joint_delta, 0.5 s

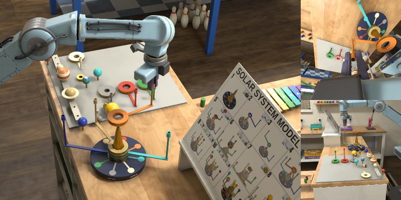R joints 7 49 -13 45 -23 105 8, 704 -130 268, 0 1 -100, -83 -55 0, 12. Torso joints 494. Base. Camera 239 -1226 1236, 29 70 -66, 94 -35 4

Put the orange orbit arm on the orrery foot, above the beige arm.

R499498502525512470510488 B500500500
